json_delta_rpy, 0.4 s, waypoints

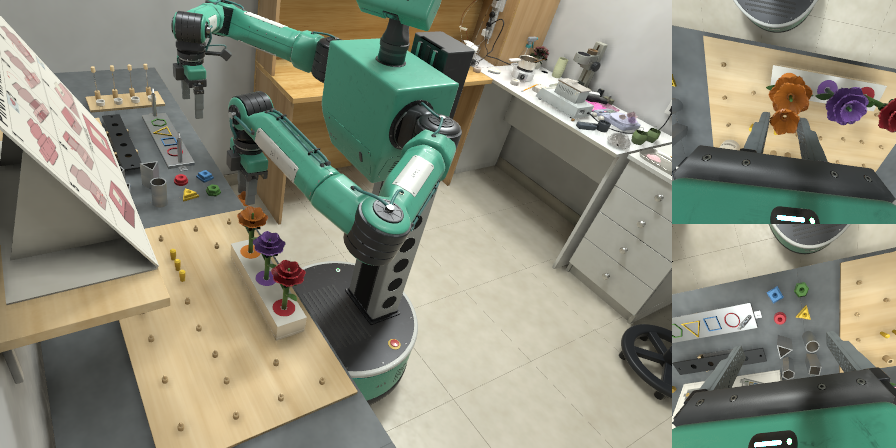R 495 -264 267, 0 0 -100, 2 100 0, 110. L 497 133 237, 1 0 -100, 2 100 0, 38. Base. Camera 880 1002 922, -47 -63 -62, -86 50 15

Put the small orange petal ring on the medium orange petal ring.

{"right": {"position": {"x": 0.4, "y": -0.3, "z": -0.3}, "rotation": {"roll": -0.1, "pitch": 0.0, "yaw": 0.0}}, "left": {"position": {"x": -2.2, "y": 8.2, "z": -14.0}, "rotation": {"roll": 0.2, "pitch": 0.5, "yaw": -0.1}, "grip": 0.33}, "base": {"forward": 0.1, "left": -0.7, "turn_left": 0.0}}
